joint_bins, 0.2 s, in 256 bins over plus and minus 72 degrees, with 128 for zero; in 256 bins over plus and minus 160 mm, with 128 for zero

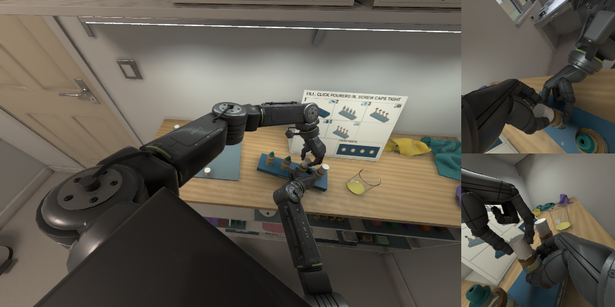R joints 15 -1 -42 83 -54 -60 145, 580 -2 908, 80 40 -45, 45 -89 0, 29, tips 12 18 105, 19 59 105, 5 59 105, -8 36 47, -18 35 43. L joints 75 10 -88 45 117 -68 -77, 586 1 964, 0 0 -100, 21 98 0, 19, tips 12 -22 104, 20 -53 106, 4 -53 105, -9 -36 47, -18 -35 43. Torso joints 814. Base. Head 36 52. Camera 115 45 1477, 49 36 -79, 59 -81 0

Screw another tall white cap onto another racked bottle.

128 128 128 128 128 128 128 44 128 128 128 128 128 128 128 128 128 128 128 128 128 128 128 128 132 127 134 126 134 137 18 128 146 134 130 115 132 128 120 132 128 128 128 128 128 128 128 128 128 128 128 128
